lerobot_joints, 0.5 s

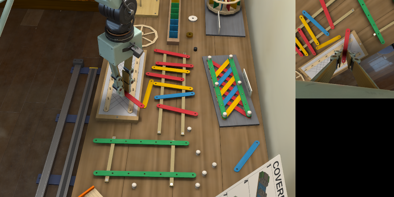R joints -60 39 114 0 28 101, 384 605 78, 0 0 -100, -66 -75 0, 17. Torso joints 154. Camera 554 -377 1079, -6 68 -73, 100 8 0
{"j1.pos": -59.6, "j2.pos": 38.7, "j3.pos": 113.6, "j4.pos": 0.5, "j5.pos": 27.6, "j6.pos": 100.5, "grip.pos": 10, "t1.pos": 154.4}

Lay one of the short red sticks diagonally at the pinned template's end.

{"j1.pos": -62.5, "j2.pos": 38.8, "j3.pos": 113.9, "j4.pos": -0.1, "j5.pos": 27.2, "j6.pos": 111.6, "grip.pos": 8, "t1.pos": 154.4}
